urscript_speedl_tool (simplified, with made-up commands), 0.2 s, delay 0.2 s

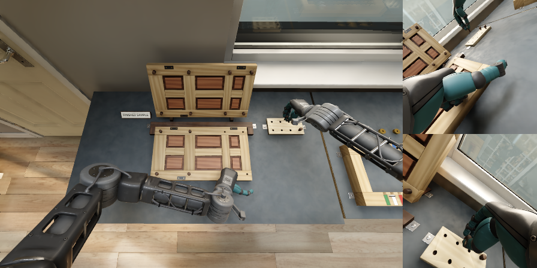R 389 696 358, 1 100 0, 0 0 100, 6, tips 15 34 124, 23 53 125, 6 56 126, -10 43 57. L 115 767 82, 1 100 4, -40 4 -91, 0, tips 109 -41 66, 20 -42 64, 6 -40 68, -10 -38 58. Base. Head 0 69. Camera 785, 0 93 36, 100 0 0

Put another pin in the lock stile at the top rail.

right: speedl(in_tool([0.240, -0.046, 0.000, 0.00, 0.00, 0.00]), a=5)
right: rq_move(255)
right: set_thumb([0.000, 0.000, 0.000])
right: set_index([0.000, 0.000, 0.000])
right: set_middle([0.000, 0.000, 0.000])
right: set_ring([0.000, 0.005, -0.004])
left: speedl(in_tool([0.003, -0.017, -0.001, 0.00, 0.00, 0.00]), a=5)
left: rq_move(255)
left: set_thumb([0.000, 0.000, 0.000])
left: set_index([0.000, 0.000, 0.000])
left: set_middle([-0.016, -0.005, -0.025])
left: set_ring([0.000, 0.000, 0.000])
set_base([0.000, 0.000, 0.00])
set_head([0.00, 0.00])
